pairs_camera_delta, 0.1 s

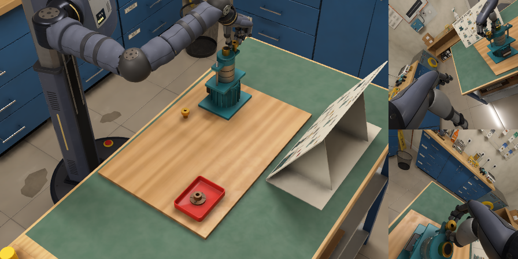R 132 -287 1750, 2 72 70, 65 -54 53, 22, tips 15 27 124, 24 65 125, 6 65 126, -10 40 66, -21 39 60. L 41 -598 1937, 3 71 70, -89 -30 34, 96, tips 15 12 123, 21 -106 124, 4 -106 125, -13 -107 122, -28 -104 102. Base. Camera 1261, -3 -71 -70

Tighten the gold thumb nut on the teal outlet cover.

R: position x=+1 y=+0 z=+1 rotation rx=+0.5 ry=+16.6 rz=+15.9 grip=-18 thumb thumb_x=+1 thumb_y=+16 thumb_z=-4 index index_x=-1 index_y=-6 index_z=-1 middle middle_x=+0 middle_y=-10 middle_z=-4 ring ring_x=+0 ring_y=+0 ring_z=-2 little little_x=+0 little_y=+0 little_z=-2 | L: position x=+1 y=+0 z=+1 | base forward=+0 left=+0 turn_left=+0.0
